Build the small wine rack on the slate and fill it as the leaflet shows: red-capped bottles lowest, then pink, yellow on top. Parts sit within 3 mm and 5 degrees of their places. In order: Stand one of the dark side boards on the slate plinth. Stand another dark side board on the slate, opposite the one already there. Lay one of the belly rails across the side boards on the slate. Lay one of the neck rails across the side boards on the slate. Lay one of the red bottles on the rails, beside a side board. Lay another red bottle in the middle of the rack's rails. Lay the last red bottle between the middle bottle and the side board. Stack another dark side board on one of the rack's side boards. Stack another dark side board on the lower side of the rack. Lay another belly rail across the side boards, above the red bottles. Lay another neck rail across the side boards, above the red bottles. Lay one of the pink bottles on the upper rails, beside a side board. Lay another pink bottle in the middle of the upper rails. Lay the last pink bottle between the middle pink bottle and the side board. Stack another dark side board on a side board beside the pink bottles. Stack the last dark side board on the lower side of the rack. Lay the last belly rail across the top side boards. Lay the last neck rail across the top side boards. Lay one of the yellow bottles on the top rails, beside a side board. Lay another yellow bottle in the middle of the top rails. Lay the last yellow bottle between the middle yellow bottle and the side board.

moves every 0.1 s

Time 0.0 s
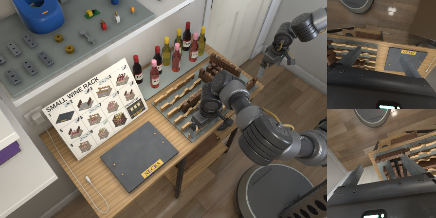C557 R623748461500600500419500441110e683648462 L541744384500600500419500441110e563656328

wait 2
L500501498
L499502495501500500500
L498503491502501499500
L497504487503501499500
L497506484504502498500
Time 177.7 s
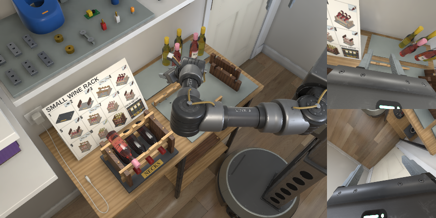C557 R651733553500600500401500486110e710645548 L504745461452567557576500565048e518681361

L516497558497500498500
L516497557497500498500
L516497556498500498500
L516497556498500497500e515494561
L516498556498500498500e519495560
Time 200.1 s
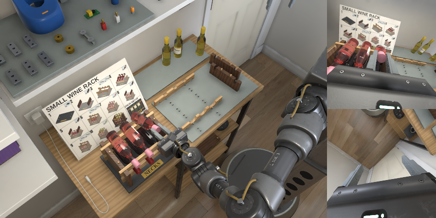C557 R651733553500600500401500486110e710645548 L493745385438528573576500564024e555686289

L517537482489500490500
L513535486490500491500
L511533489490500492500
L508526492492500493500
L505521495493500494500
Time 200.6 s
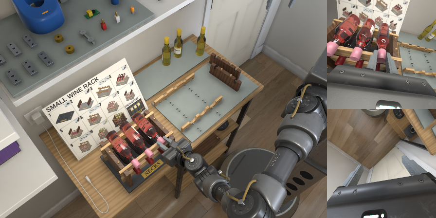C557 R651733553500600500401500486110e710645548 L498760379442544568576500565023e556686289

L503514497
L502509498497500497500
hold
hold
hold
L501502499497500498512
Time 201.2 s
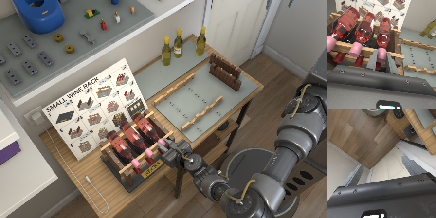C557 R651733553500600500401500486110e710645548 L499763379443548567576500565024e555687289

hold
hold
hold
hold
hold
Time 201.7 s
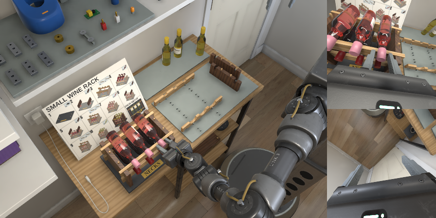C557 R651733553500600500401500486110e710645548 L499764378444550566576500565036e555686289

hold
hold
hold
L500501500
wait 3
L500497500501500500492
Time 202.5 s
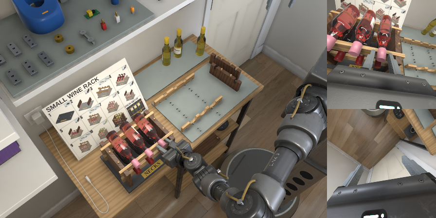C557 R651733553500600500401500486110e710645548 L499764378444550566576500565036e555687289

L500493500
L500486501500500500500
L501480503
L502475508499500499500
L504475515498500498500
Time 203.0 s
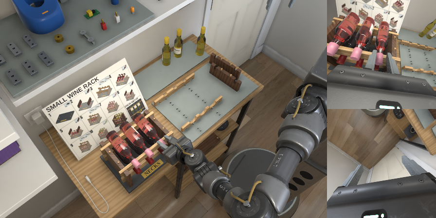C557 R651733553500600500401500486110e710645548 L499758379444550566576500565028e558683287

L507480527497500497500
L510487537496500496500
L514495546495500494500
L517500552494499494500
L519505554494499494500
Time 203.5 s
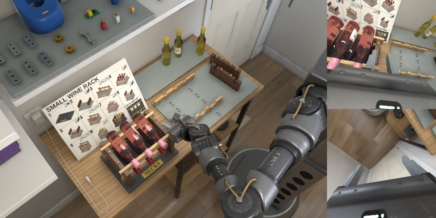C557 R651733553500600500401500486110e710645548 L506751399448559561576499565028e549690295

L521507554493499494500e450530555
L522509553493499493500e448524569
L523509552493499494500
L526511550493499494500
L528511551493499493500e462496597
